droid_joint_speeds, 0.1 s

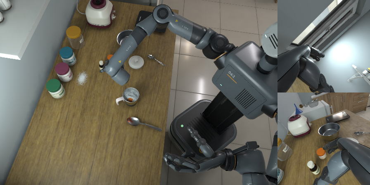R joints 83 86 -101 86 -116 98 19, 493 -564 879, 37 -66 -65, -92 -33 -19, 96, tips 17 -13 122, 29 106 123, 6 107 125, -13 41 67. L joints 47 42 -2 110 -116 53 -91, 574 42 1267, 22 -97 -4, -97 -22 -6, 96, tips 17 13 122, 29 -106 124, 6 -107 125, -13 -41 67. Torso joints 556. Camera 783 83 1920, -28 -35 -89, -81 58 3

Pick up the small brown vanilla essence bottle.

[0.18, -0.50, -0.64, -0.37, -0.09, 0.08, 0.27, 0.00, 0.000, 0.000, 0.000, 0.000, 0.000, 0.000, 0.000, 0.000, 0.000, 0.000, 0.000, 0.000, 0.01, 0.00, 0.00, -0.01, 0.00, 0.01, 0.00, 0.00, 0.000, 0.000, 0.000, 0.000, 0.000, 0.000, 0.000, 0.000, 0.000, 0.000, 0.000, 0.000, -0.003]
